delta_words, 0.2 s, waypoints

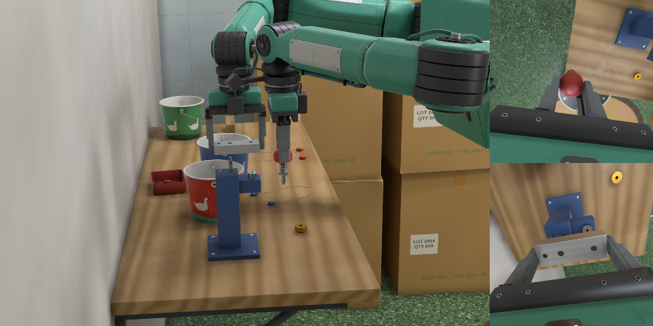R -33 487 1617, 0 100 0, 100 0 5, 98. L 59 442 1406, 1 100 0, -5 0 100, 34. Base. Camera 734, -1 31 95, 100 3 0

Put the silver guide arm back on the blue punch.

R down 8 close 10 L right 0 close 10 B500500500
